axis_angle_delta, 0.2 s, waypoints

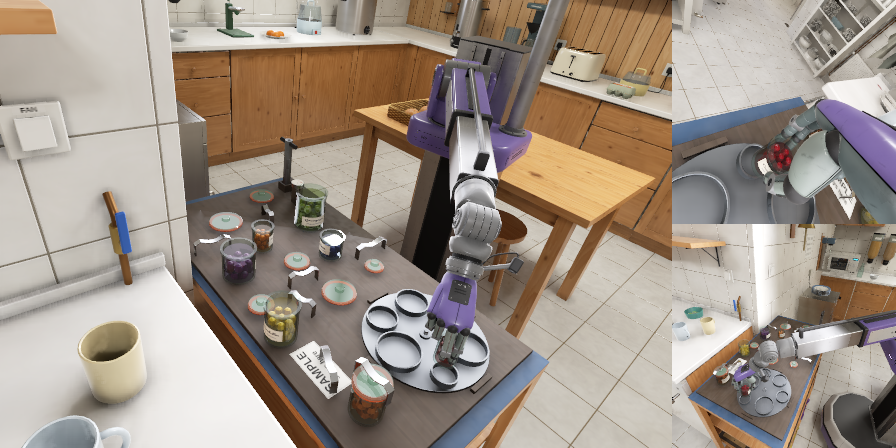R 787 400 95, -1 0 -100, 94 35 -1, 37, tips 15 18 122, 24 71 123, 6 70 123, -8 29 64, -17 31 57. Base. Camera 1367 521 674, -69 -49 -54, -63 77 11

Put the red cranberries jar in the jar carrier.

position: 0.2 0.9 -0.7; rotation: 0.82 -0.46 0.33 0.4; gripper: 2.2; thumb: 0.3 2.4 -0.6; index: -0.1 -1.2 -0.2; middle: -0.1 -1.1 -0.4; ring: -0.1 0.0 -0.2; little: 0.1 0.0 0.2
base: 0.0 0.0 0.0
